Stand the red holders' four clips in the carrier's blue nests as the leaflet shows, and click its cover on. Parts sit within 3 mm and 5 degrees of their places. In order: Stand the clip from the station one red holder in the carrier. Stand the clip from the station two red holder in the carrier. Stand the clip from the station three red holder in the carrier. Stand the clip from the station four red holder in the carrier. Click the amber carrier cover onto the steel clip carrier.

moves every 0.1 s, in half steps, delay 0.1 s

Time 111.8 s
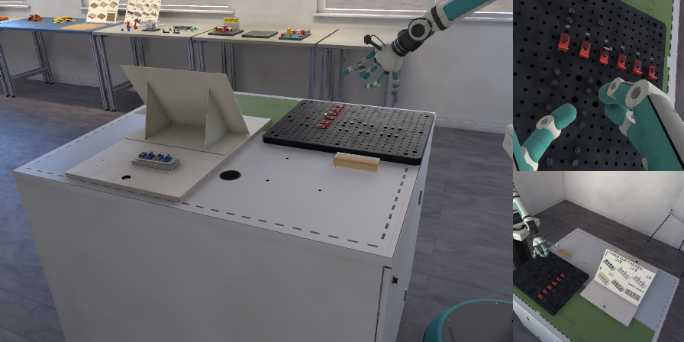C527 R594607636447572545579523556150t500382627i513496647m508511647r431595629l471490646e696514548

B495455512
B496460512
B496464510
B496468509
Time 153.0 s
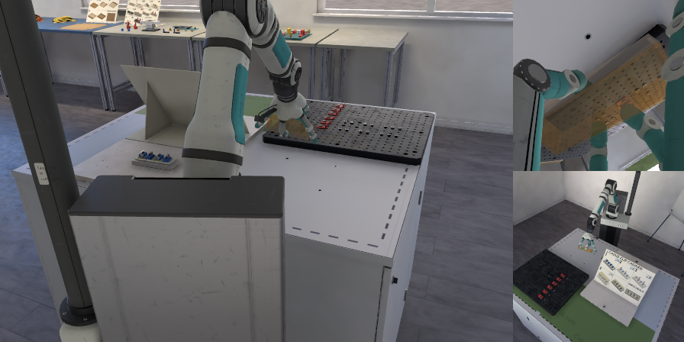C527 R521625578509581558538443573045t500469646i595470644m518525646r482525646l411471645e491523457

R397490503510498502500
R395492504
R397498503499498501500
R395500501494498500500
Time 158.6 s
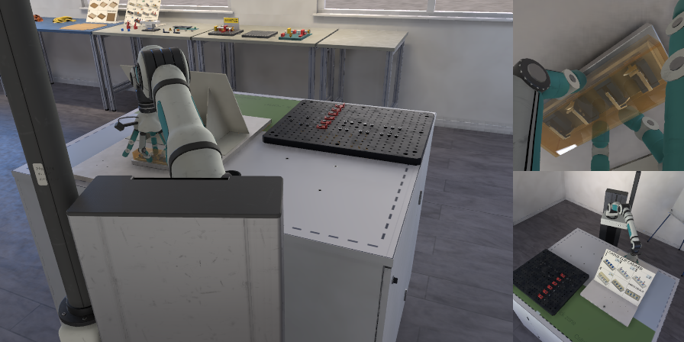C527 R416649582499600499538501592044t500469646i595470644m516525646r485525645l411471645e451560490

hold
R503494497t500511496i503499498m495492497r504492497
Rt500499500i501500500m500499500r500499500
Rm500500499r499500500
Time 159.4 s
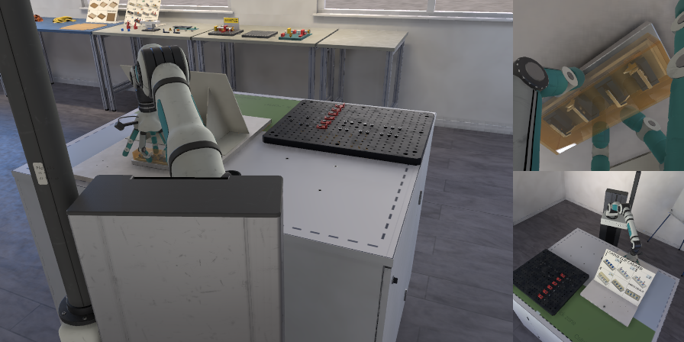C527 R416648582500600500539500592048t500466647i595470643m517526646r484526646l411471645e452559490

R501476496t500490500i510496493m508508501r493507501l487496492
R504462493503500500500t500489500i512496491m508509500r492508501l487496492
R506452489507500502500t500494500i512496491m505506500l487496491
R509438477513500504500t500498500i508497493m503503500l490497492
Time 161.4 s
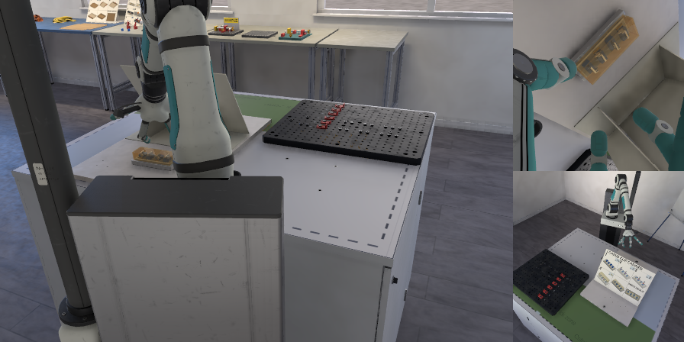C527 R427616554480582554543458580072t500456646i613463629m526535646r475536646l389464631e471515437

hold
hold
hold
hold
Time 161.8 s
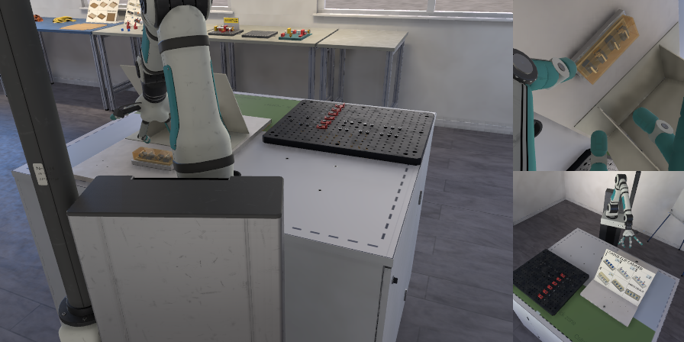C527 R427616554480582554543458580072t500456646i613463629m526535646r475536646l389464631e471515437

hold
hold
hold
hold
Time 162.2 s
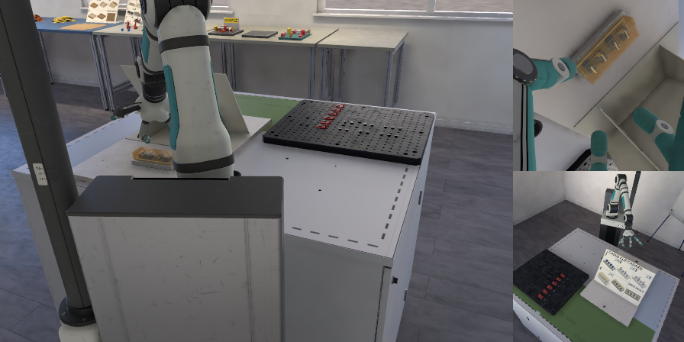C527 R427616554480582554543458580072t500456646i613463629m526535646r475536646l389464631e471515437

done
